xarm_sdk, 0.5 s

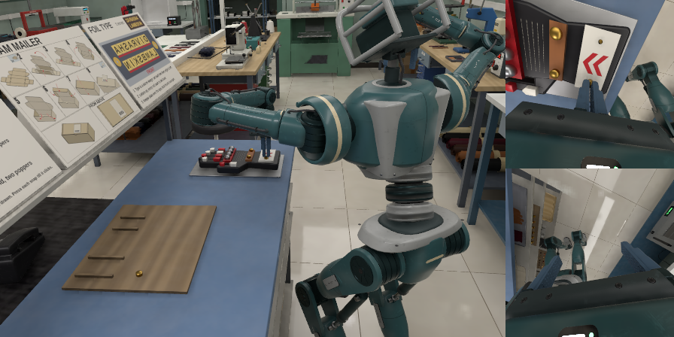R 312 -310 320, 0 0 -100, 0 -100 0, 110. L 420 181 64, 0 1 -100, -56 -83 -1, 4. Base. Camera -788 800 646, 82 -38 -43, -44 -90 -5
right.set_servo_cartesian([312.0, -310.4, 320.5, -179.8, 0.0, -0.1])
right.set_gripper_position(850)
left.set_servo_cartesian([420.1, 181.3, 64.3, -179.4, 0.4, -34.1])
left.set_gripper_position(32)
base.move(0.0, 0.0, 0.0)

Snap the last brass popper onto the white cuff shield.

right.set_servo_cartesian([312.0, -310.2, 321.3, -179.9, 0.0, 0.0])
left.set_servo_cartesian([419.9, 182.5, 75.1, -179.5, 0.5, -34.1])
left.set_gripper_position(55)
base.move(0.0, 0.1, 0.0)
